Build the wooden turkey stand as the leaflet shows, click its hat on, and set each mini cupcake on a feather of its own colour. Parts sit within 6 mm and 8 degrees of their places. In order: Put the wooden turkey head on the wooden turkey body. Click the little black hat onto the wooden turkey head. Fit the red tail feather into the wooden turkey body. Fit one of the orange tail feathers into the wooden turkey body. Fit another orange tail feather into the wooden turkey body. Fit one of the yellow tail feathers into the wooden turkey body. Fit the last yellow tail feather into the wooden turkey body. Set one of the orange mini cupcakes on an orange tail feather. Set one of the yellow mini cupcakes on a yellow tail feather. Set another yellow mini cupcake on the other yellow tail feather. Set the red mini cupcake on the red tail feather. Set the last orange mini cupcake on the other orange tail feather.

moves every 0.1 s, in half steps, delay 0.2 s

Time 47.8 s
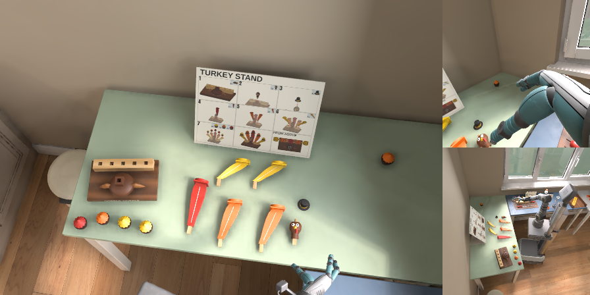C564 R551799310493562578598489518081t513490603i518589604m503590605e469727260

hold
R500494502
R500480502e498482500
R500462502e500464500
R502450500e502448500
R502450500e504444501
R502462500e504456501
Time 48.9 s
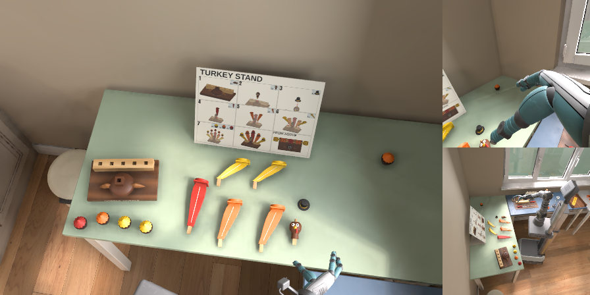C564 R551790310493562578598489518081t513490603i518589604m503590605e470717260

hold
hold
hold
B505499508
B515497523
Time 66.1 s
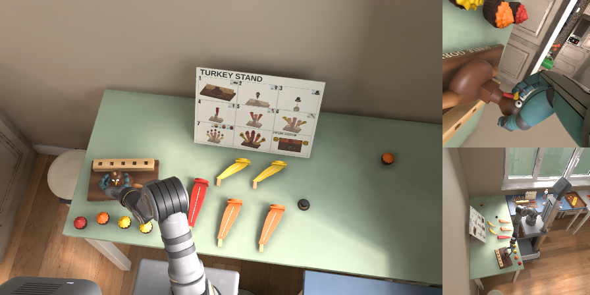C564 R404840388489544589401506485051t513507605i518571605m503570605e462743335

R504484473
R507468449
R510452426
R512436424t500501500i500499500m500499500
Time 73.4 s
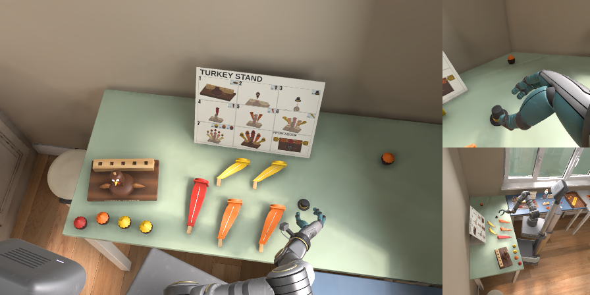C564 R561854361491558581599498513043t513512604i518567605m503568605e531759289

hold
hold
R497516525
R492530547t500502500i500498500m500497500
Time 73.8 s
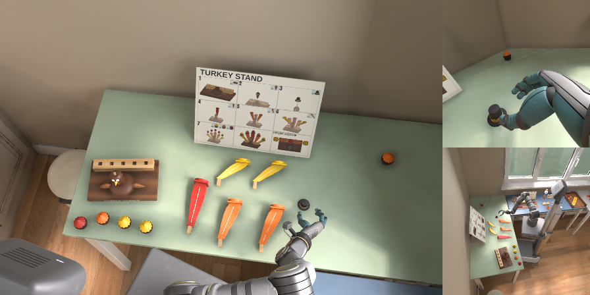C564 R561856362491558581599500511043t513512604i518567605m503568605e531760289

R490542562t500504500i500497500m500499500
R492540560t500512499i500493499m500497500
R493528539500502500500t500502500i500498500m500499500
R497514521t500498500i500501500
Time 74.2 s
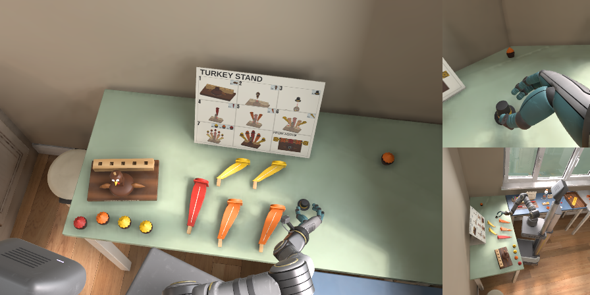C564 R560862370491558581599500511037t513516604i518564605m503566605e532766295

hold
R500500502t500502500i500497500m500498500
Ri500495500m500495500
hold
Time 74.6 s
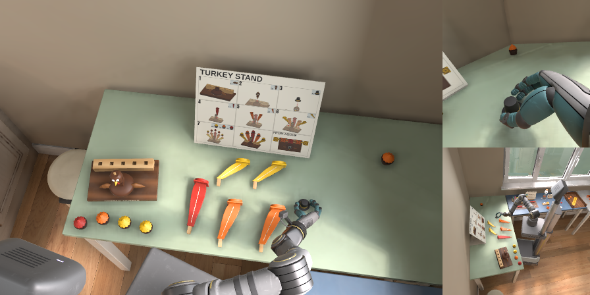C564 R560864372492558581599500510037t513515604i518564605m503565605e532768297

Rt500504500i500495500m500495500
Rt500504500i500495500m500495500
Ri500495500
Rt500503500i500495500m500496500
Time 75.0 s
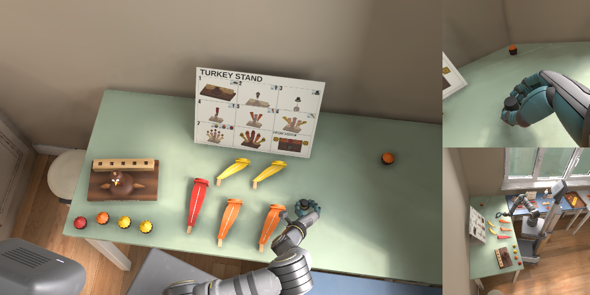C564 R560864372492558581599500510024t513521604i518556605m503558605e532768297

Rt500501500i500495500m500495500
Rt500499500i500499500m500498500
Rt500509498i500495498m500498499
Rt501519494i499490496m500497498
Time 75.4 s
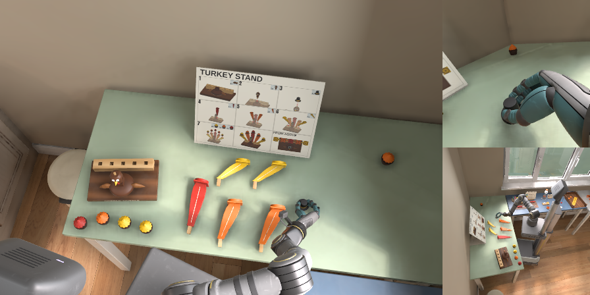C564 R560864372492558581599500510022t513520605i518553606m503555605e532768297

Rt502526491i499486494m500494497
Ri499486495
Ri499485494m501492497
Rt502519494i499487496m501494498
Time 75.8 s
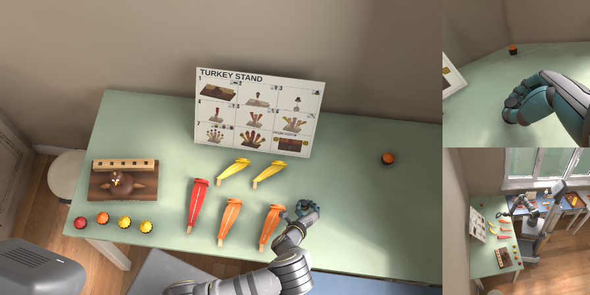C564 R560864372492558581599500510018t513523604i518553605m503555605e532768297

Rt501515496i500489497m501495499
hold
Rt501516495
Rm500495498
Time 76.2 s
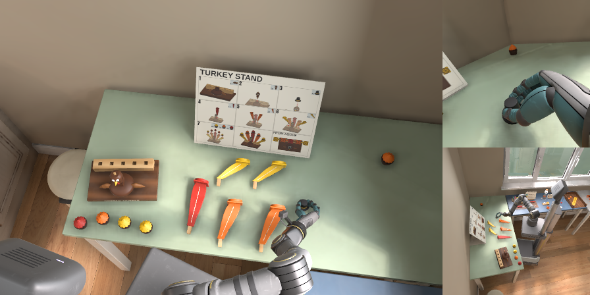C564 R560864372492558581599500510019t513523604i518553605m504555605e532768297

hold
R500494502
R493470505498498502500
R480442513494496503500
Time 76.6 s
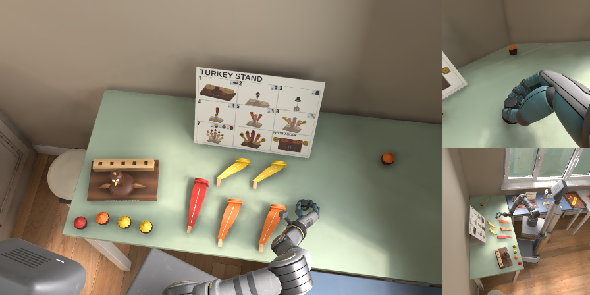C564 R560863372492558581599500510018t513523604i519553605m504555605e532768297

R450424531487494506500
R420426549477490509500
R393442563471488512500
R378458567469486512500
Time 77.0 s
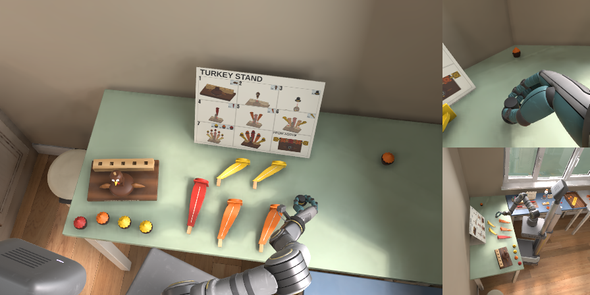C564 R554854376488562577599504513018t513523604i519553605m504555605e528756300

R369468562471488508500
R364470557474490501500t502516495
R361468547477492495500
R360468539481494491500
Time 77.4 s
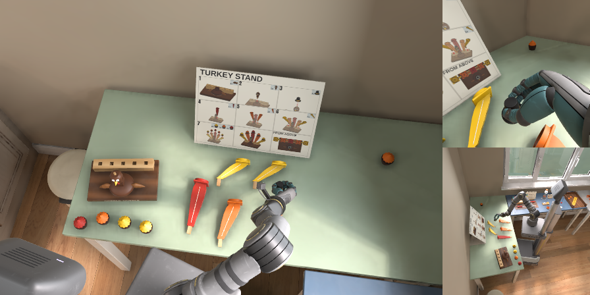C564 R530847387479574564598511519018t513523604i519553605m504555605e514744311

R357466529486498488500
R356468523490500483500e406470539
R355470517495502480500
R354472512497504480500
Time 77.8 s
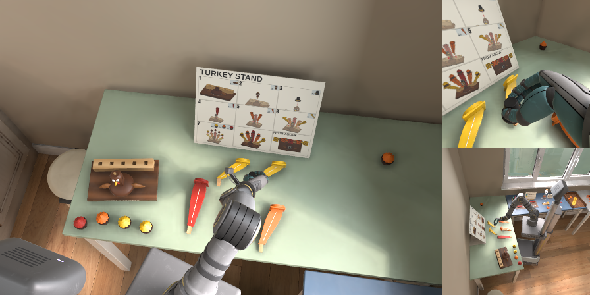C564 R507842392484580558598505520018t513523604i519553605m504555605e497737320

R351474506501506480500
R353476500505508479500
R352478496509508481500
R352480492512508484500
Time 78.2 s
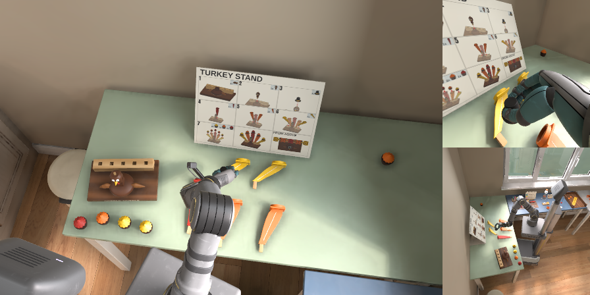C564 R486838393494581558598495517018t513523604i519553605m504555605e484736326

R351480490517508488500
R353480487519508491500t503516495
R354478483520508495500
R356476481520506499500e427536524
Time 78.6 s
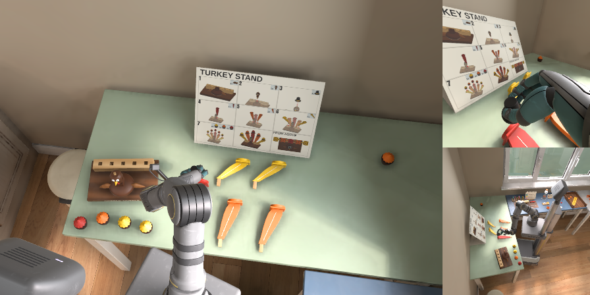C564 R462835392503576565598486512018t513523604i519553605m504555605e472740332

R358472479521502503500
R360470476519500509500
R361466474518496514500
R363464472517494518500
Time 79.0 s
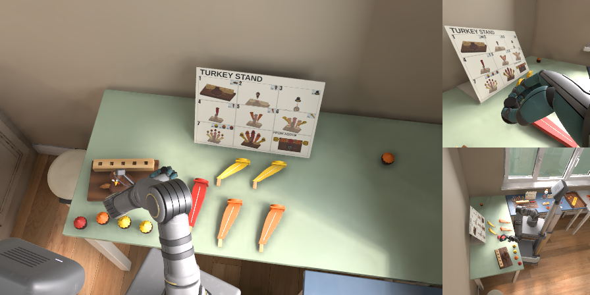C564 R436830389504568574599486508018t514523604i519553605m504555605e460745335

R364464478515492522500
R369470485515492522500
R389486503513492520500
R418502519510494515500
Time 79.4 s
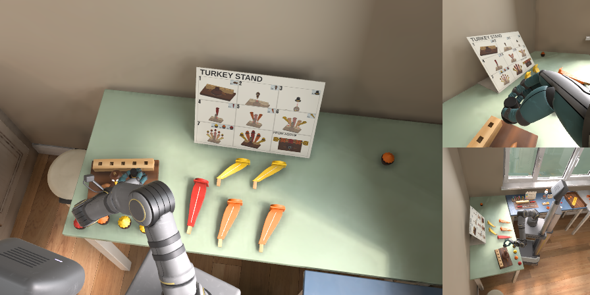C564 R413824386494561579599496511018t514523604i519553605m504555605e450748334

R453508523
hold
hold
R500498502
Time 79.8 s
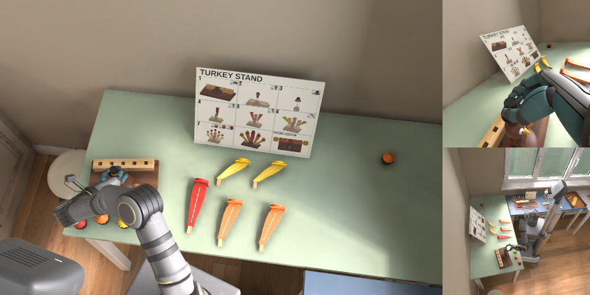C564 R405825388489558581599501513018t514523604i519553605m504555605e445752334

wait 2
R502502500500498500500
R502506498498498498500
R502508498497498496500
R502508498
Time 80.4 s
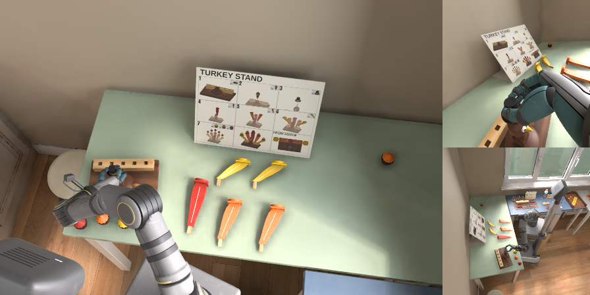C564 R404826388489558581599501513018t514523604i519553605m504555605e444752334

R502506500
R502506500
hold
R502504500
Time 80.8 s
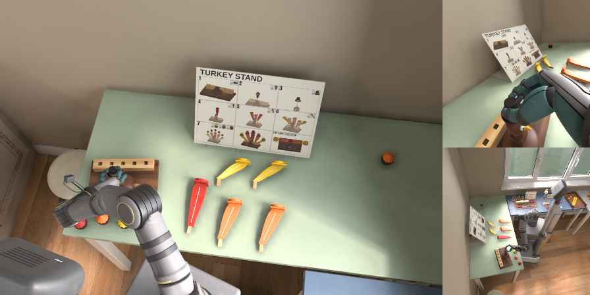C564 R404827388489559580599499514018t514523604i519553605m504555605e444753334

R502504500
R502506500
R502508500t500516495
R502508500
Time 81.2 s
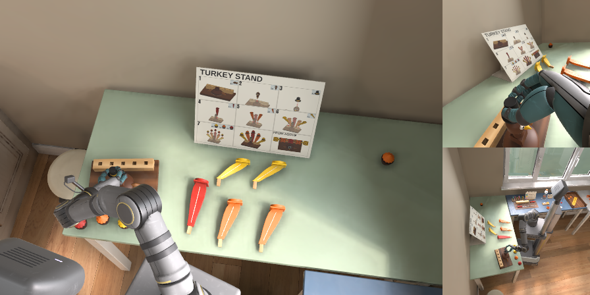C564 R404828388489559580599499514018t514523604i519553605m504555605e444754334

R502508500
R502508500
R502508500
R502506500
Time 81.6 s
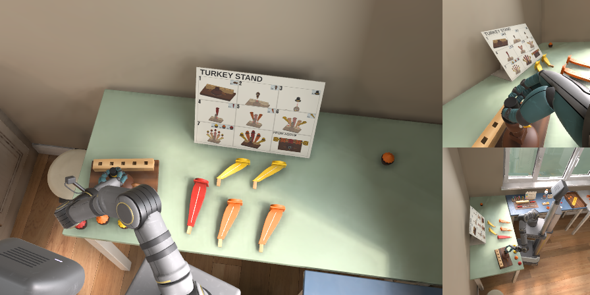C564 R404829388489559580599499514018t513523604i519553605m504555605e443755335

R502506500
Rt502518494i498487495
Rt502520493i498486494m500494498
Rt502523492i498484494m500493498
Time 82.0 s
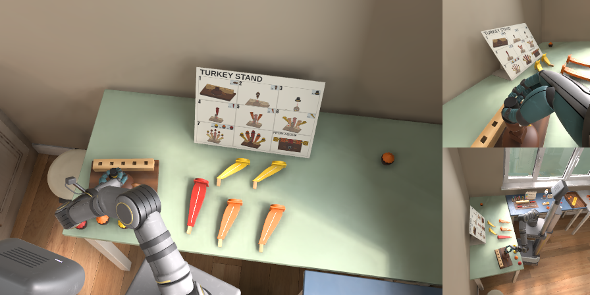C564 R404830388489558580599499514018t514523604i519553605m504555605e443755335

R502498500
hold
hold
hold
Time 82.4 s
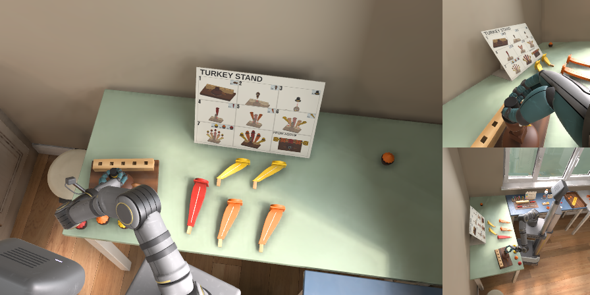C564 R404830388489559580599499514018t513524604i517553605m504555605e443755335

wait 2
Rt502518494i500487495m500494498
Rt501507498i500495498m500498499
Rt500499500i500501500m500501500
R502500502t500499500
Rt500498500i499502500m500502500
Rt500498500i500502500m500502500
Rt500495500i500506500m500505500
Rt500492500i500510500m500508500
Rt499494500i500508500m500506500
